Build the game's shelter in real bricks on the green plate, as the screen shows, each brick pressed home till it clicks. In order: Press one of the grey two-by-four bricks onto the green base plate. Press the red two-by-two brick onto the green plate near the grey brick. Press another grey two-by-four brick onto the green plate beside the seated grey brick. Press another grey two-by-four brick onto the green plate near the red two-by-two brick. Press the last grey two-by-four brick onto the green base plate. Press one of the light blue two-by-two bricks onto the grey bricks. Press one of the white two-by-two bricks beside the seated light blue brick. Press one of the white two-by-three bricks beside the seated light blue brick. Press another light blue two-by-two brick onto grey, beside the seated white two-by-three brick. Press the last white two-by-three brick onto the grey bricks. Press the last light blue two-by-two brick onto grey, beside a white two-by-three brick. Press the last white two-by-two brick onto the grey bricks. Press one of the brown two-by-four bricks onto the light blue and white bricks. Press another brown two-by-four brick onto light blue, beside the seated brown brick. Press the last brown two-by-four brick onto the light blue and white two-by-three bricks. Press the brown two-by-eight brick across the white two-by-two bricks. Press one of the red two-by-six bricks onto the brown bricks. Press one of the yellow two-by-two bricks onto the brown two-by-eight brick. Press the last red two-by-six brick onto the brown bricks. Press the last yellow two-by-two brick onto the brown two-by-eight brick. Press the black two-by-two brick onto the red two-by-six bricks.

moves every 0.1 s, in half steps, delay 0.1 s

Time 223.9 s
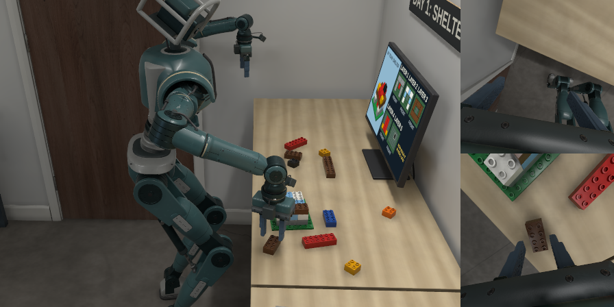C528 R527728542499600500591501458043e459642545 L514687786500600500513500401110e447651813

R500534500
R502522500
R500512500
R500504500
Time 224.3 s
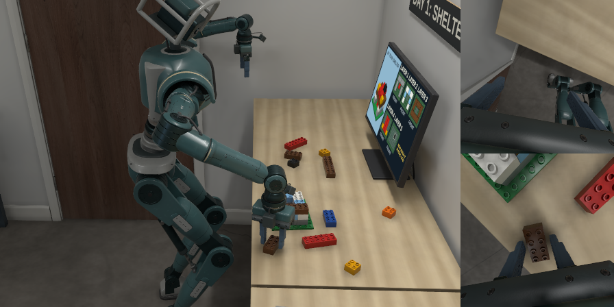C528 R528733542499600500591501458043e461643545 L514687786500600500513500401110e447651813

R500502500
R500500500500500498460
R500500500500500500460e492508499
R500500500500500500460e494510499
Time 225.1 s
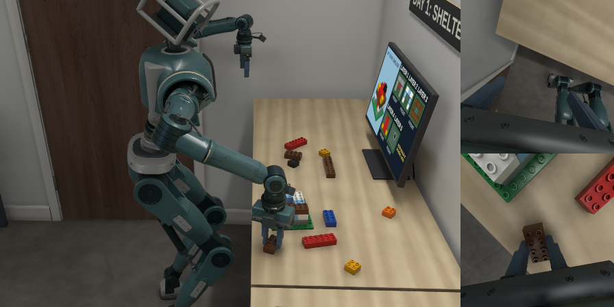C528 R528733542500600500591500458030e461644545 L514687786500600500513500401110e447651813

R515434527500494500500
R527434545500488500500
R537440560500482500500
R542450568500478502500
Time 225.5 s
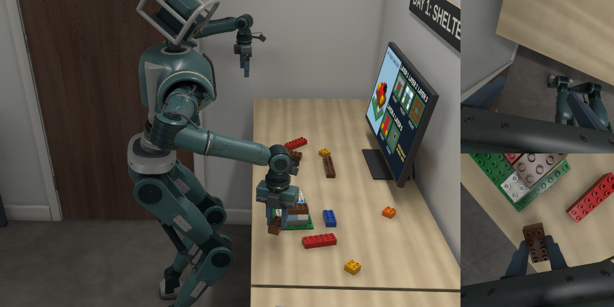C528 R533717551500600500594500466030e460643545 L514687786500600500513500401110e447651813

R544464576500476502500
R547474581500474500500
R549484583500474500500
R549492581502476500500
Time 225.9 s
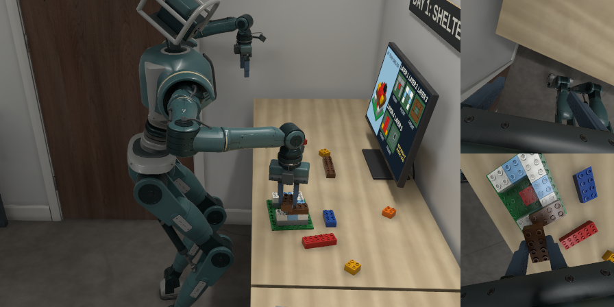C528 R541711565500600499598500482030e468647544 L514687786500600500513500401110e447651813

R546500575502476500500
R539506566500476500500
R527514545500480498500
R515520527500484498500
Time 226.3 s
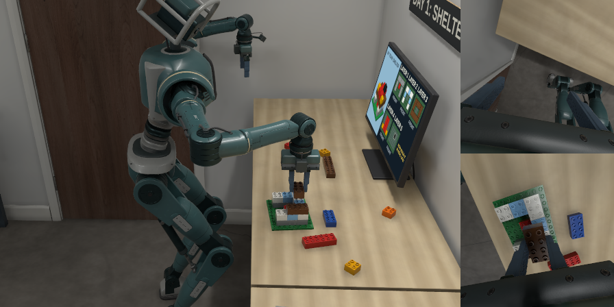C528 R551711581499600500600501500030e483655546 L514687786500600500513500401110e447651813

R507516511
hold
hold
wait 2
R500516498
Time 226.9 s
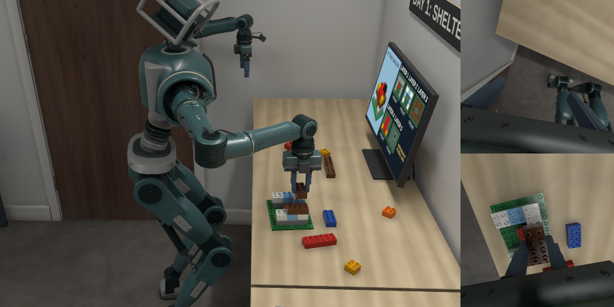C528 R552714583500600500600500505030e486657547 L514687786500600500513500401110e447651813

R500530498500498500500
R500530496
R502522496
R502516496
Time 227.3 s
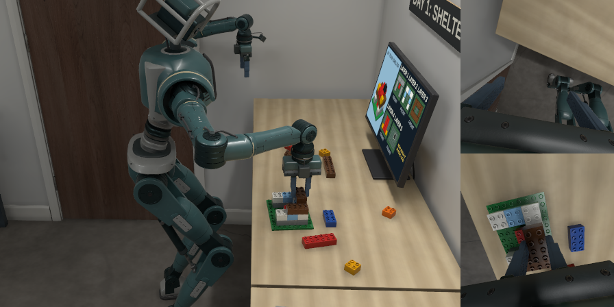C528 R552719583500600500600500506030e486658547 L514687786500600500513500401110e447651813

R500514500
R500516500
R500518502
R500522500
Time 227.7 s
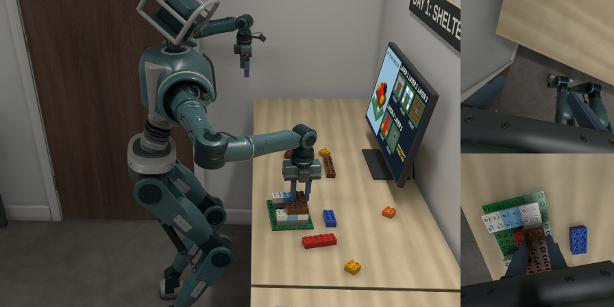C528 R552721582500600500600500506030e486658547 L514687786500600500513500401110e447651813

R500528500
R500528500
hold
hold
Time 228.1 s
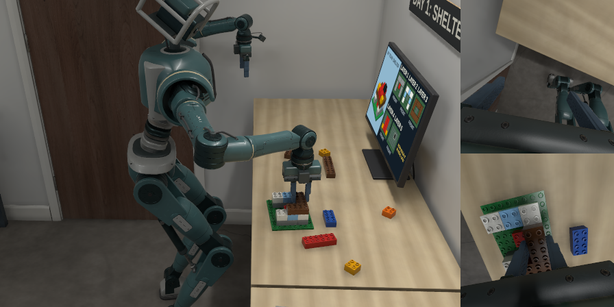C528 R552722582501600500600499506030e486658547 L514687787500600500513500401110e447651813

R498514500
R498508500
R500504500
R500500500500500502510
R500500500500500502508
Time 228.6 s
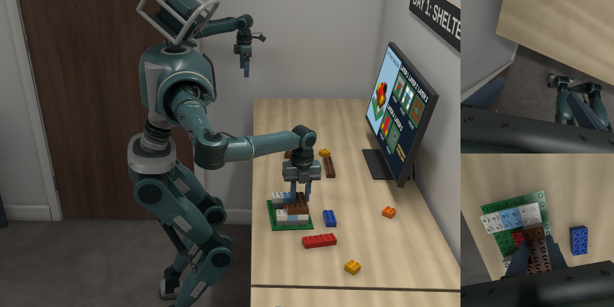C528 R552722582501600500600499506030e486658547 L514687786500600500513500401110e447651813

hold
hold
R500494502
R500472504
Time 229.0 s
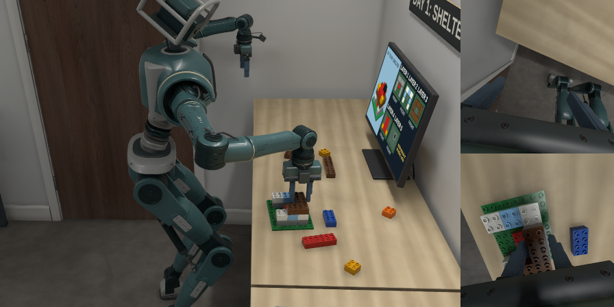C528 R552722582500600500600500505038e486658547 L514687786500600500513500401110e447651813

R499450512
R501456544500504500500
R507476582500508500537
R509496602500510500500e563522525
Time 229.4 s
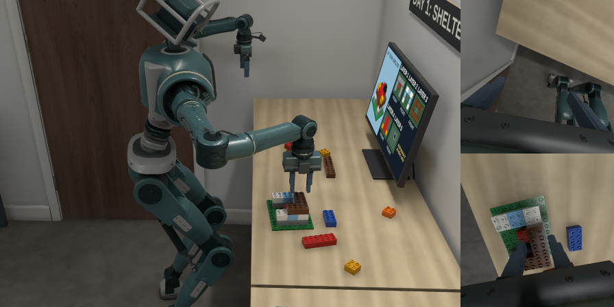C528 R552714589500600500600500504039e491660549 L514687786500600500513500401110e447651813

R507506606500512500500
R508508608502512500500
R508510608502512500500
R508510608500514500500
